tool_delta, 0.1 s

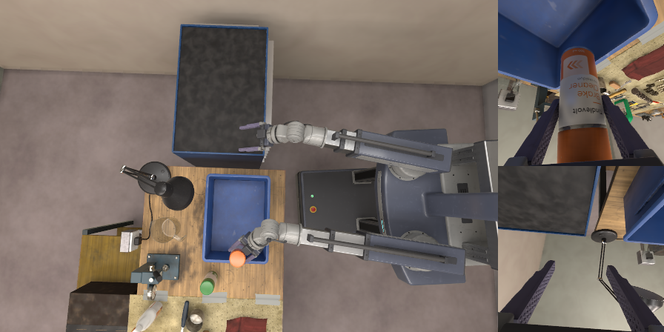R -24 1109 240, -81 59 3, -4 -1 -100, 80. L -43 1140 -228, -49 72 -50, 71 0 -70, 62. Camera 1420, 0 99 12, 100 0 0

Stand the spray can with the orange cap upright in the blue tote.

R500500500500500500500 L516467485489501488490
